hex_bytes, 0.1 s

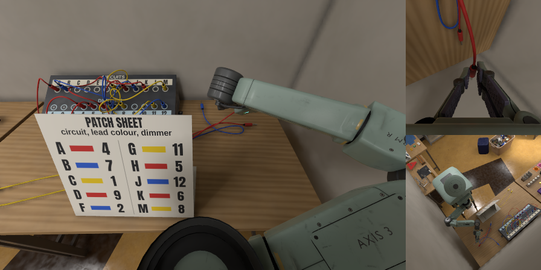R 189 341 460, 56 62 54, -14 -57 81, 15. Base. Head -2 47. Camera 1311, 0 73 68, 100 0 0

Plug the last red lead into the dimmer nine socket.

7958CE7487378388B0FFF800800800800800
